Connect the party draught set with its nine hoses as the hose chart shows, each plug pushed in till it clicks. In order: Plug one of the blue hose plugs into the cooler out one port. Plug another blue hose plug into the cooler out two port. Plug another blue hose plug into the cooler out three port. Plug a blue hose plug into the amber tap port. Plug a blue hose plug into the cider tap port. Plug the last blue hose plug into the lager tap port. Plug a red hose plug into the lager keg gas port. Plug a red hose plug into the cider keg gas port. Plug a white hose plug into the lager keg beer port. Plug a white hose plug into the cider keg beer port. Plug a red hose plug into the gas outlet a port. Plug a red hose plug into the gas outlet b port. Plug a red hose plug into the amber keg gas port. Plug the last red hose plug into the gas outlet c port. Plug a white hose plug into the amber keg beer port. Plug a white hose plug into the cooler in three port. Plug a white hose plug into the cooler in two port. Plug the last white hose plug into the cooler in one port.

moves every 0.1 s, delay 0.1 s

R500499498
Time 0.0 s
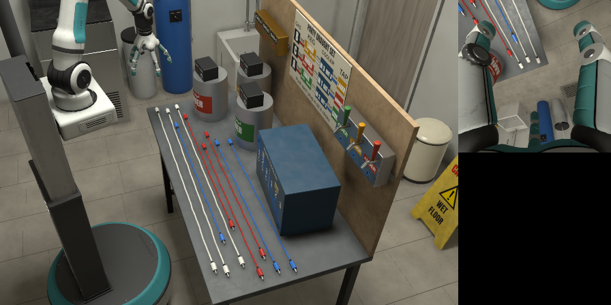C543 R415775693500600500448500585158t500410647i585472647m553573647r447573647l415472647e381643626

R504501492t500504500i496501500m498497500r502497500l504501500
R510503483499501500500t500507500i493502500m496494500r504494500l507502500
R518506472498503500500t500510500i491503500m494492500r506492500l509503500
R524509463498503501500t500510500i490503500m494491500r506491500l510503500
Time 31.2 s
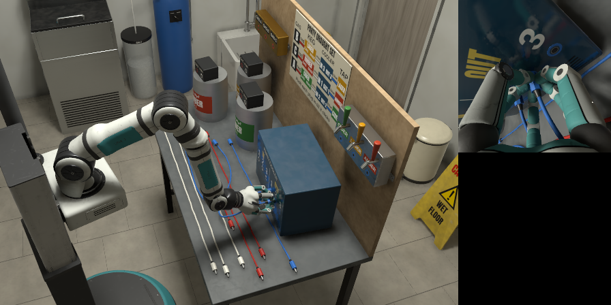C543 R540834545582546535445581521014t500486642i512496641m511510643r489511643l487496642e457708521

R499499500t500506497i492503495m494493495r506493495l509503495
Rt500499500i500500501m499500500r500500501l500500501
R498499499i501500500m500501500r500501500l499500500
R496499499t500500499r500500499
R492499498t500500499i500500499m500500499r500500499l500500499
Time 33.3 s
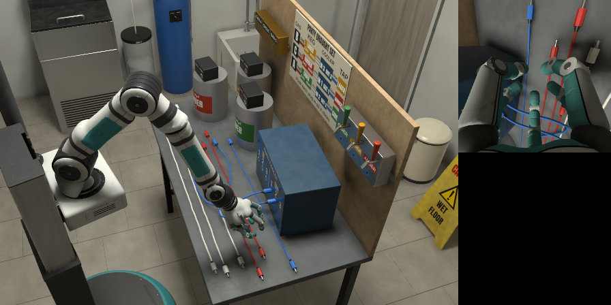C543 R525829510553585501429544555041t500471647i527491646m517523646r483523647l472491646e440687513

R534501482500518520500
R534501480501518516500
R532504481502518511500
R531506482503517508500
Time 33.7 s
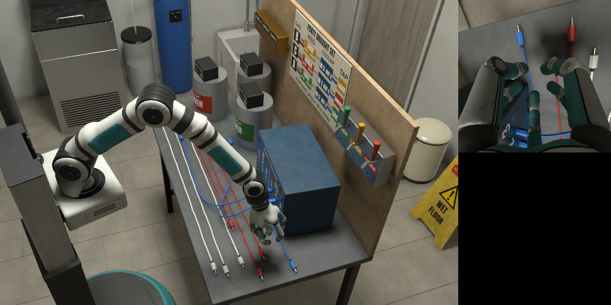C543 R539830502527596491437525574041t500471647i527491646m517523646r483523647l472491646e449696513

R529507484503516507500
R527509485502514506500
R525512486502513506500
R521518489503512505500
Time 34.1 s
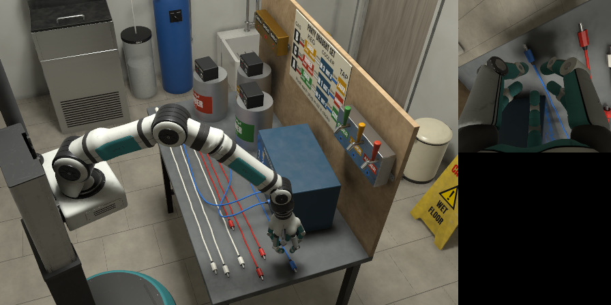C543 R552835494514599490454515587041t500471647i527491646m517523646r483523647l472491646e459712509

R516523492503511505500
R508524495502509505500
R502521498502507505500
R500512500
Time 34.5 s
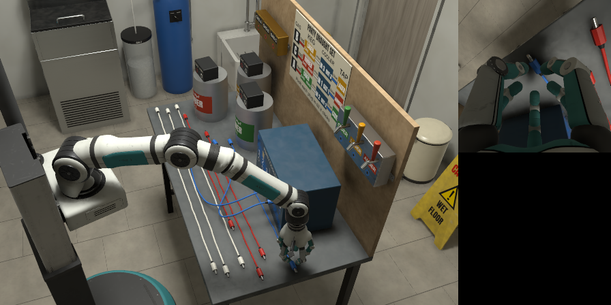C543 R557845491504600493467508594041t500471647i527491646m517523646r483523647l472491646e466731507

R499503500
hold
hold
R499510500
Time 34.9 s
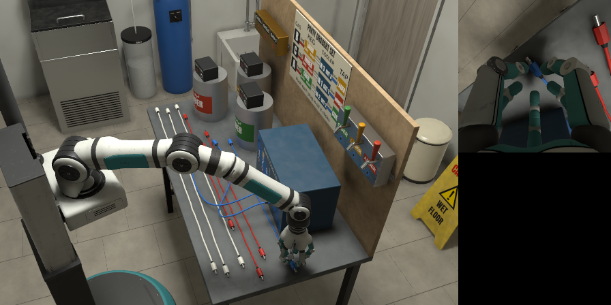C543 R557847491502600494469507595041t500471647i527491646m517523646r483523647l472491646e467736506

R499521500499501500500
R499522500
R500516500t500502500m499499500r501498500l501500500
R499510498t500505500i497501500m497497500r503496500l504501500
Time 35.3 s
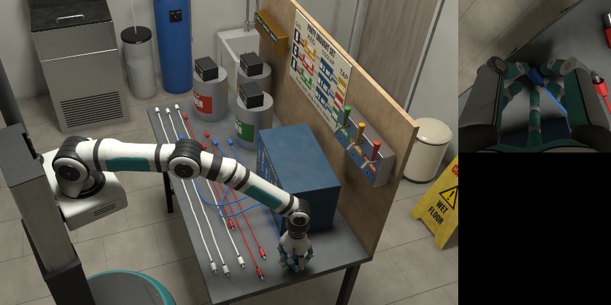C543 R558855491502600493470507595041t500471647i527491646m517523646r483523647l472491646e468742507

R499507497
R499503499499500499500t500499500i497502500m497497500l504501500
R498501501498499499500t500501499i500501500m499499499r501499499l501500500
R497499501497496499500t500501499r501499499
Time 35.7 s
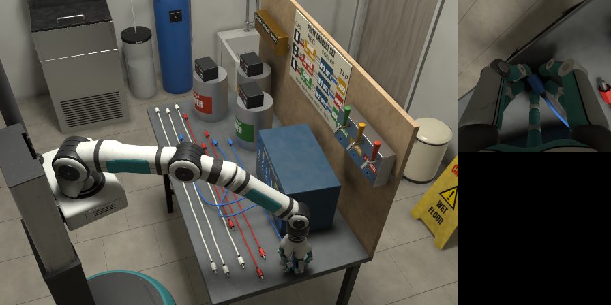C543 R558858490503600492469509595034t500475647i524492646m515520647r486520647l476492646e468745506

R497499500496492498500
R496499500497491498500t500502500
R496497500497490497500
R496497501493490494500
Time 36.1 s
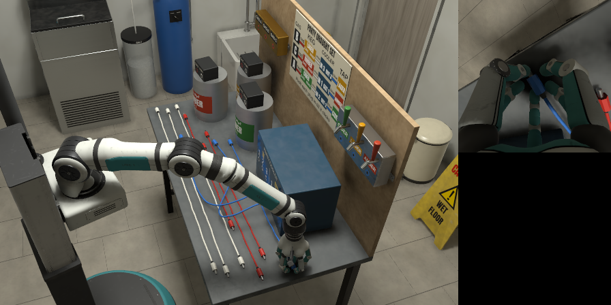C543 R557858490507599487459514590033t500476646i525492646m515520646r486519646l476492646e468741507

R495496501488491491500i499500500
R494495502486493489500
R495495502487496489500
R496496503487498489500m499499500
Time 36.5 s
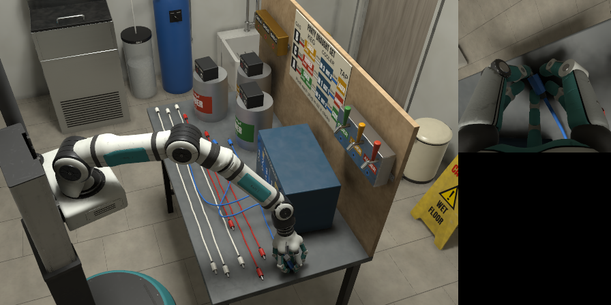C543 R556856490522594472452535580032t500477646i524492646m515520646r486519646l476492646e466731511

R496496503487500490500
R497495504488501489500
R497496503487501489500
R497496503487502489500r501499500
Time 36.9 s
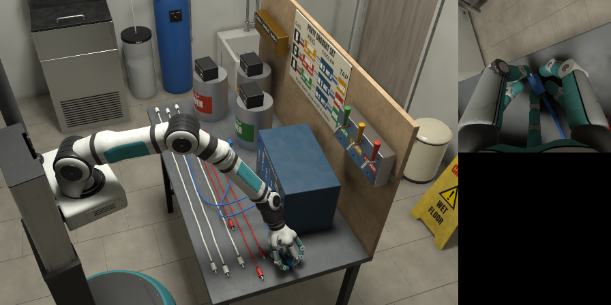C543 R555855491536582456459556572032t500477646i524492646m515520646r486519646l476492646e465727517

R497496503487502488500
R497496502486501489500
R497496503487501490500
R498497502491501494500
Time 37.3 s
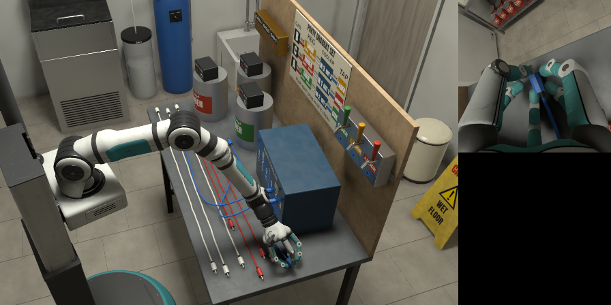C543 R554853492547565440471575559031t500477646i524492646m515520646r486519646l476492646e465729524

R499498501
hold
R499499499500500499500
R499499500
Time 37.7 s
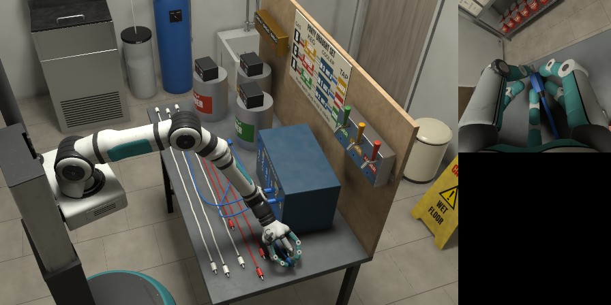C543 R554852492548560437474579555031t500477646i524492646m515520646r486519646l476492646e466731526

R499499500
Rt500502499i498500499m498498499r502498499l503501499
Rt500509496i488504494m492489494r508490494l512504494
R499498499t500517491i477507487m486480487r514481486l523508487
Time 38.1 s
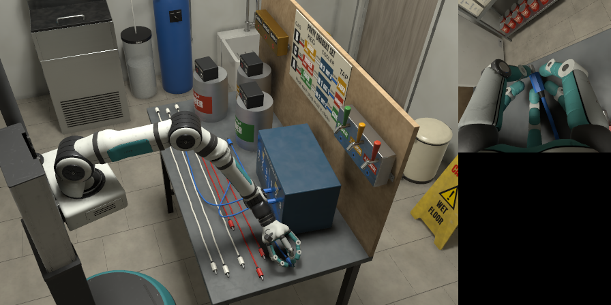C543 R554853492549560437474579555030t500478646i523492646m514519646r487518646l477492646e466731526

R499497500t500520488i473509482m482476481r518477480l527509481
R499496500t500515491i481506487m486483485r515483484l518506487
R499495500t500517489i477508482m483480481r517480481l521508483
R499492499501500501500t500518487i474508479m482478478r518479479l523508481
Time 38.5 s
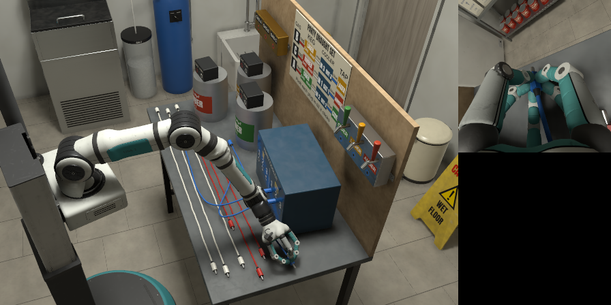C543 R554852492549560437474579555013t500486642i514495641m510511642r490510641l488496640e466730526

R497482500504498503500t500519486i473509478m481477477r519478477l524509479
R495471502507495507500l525509479
R487470506510491510500
R479476510513488512500
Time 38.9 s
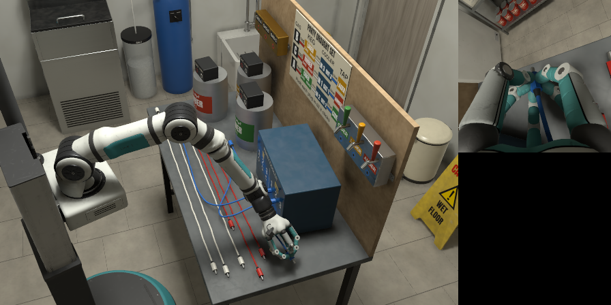C543 R553843493547568444466573559013t500487641i514496641m510511642r490510641l488496640e463721524

R475483513514486512500
R474489514515486510500
R479494511513488506500
R487496507511492502500
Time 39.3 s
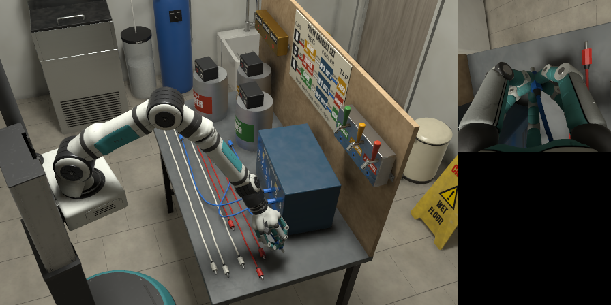C543 R543837499545584469444554563013t500487641i514496641m510511642r490510641l488496640e455704519

R490498505510494501500
R490499504510494500500
R488499504510494500500t500518487r520479478
R488499504509494500500
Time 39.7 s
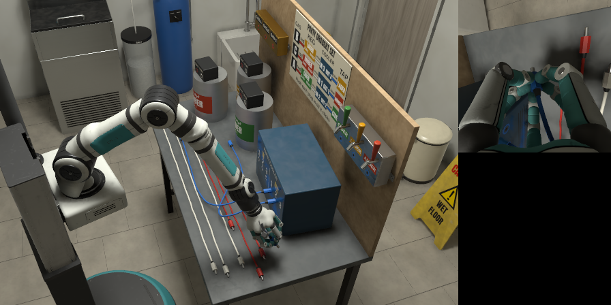C543 R539837502546587486437544564013t500487641i514496641m510511642r490510641l488496640e451699514

R485498507513492497500
R477499511521488493500
R470498516522485488500
R467498520517485485500
